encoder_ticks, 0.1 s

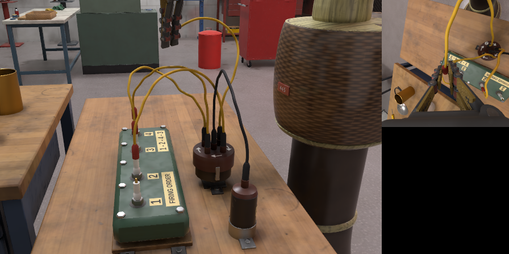R joints -11 -1 59 74 -26 56 13, 554 -2 359, -4 -38 -92, -25 90 -36, 14. Torso joints 455. Base. Camera 803 908 512, -30 -87 -39, -95 32 0
1925,2039,2725,2895,1752,2689,2200,14,455,0,0,2048

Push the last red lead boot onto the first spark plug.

1862,2077,2696,2872,1719,2720,2094,0,455,0,0,2048
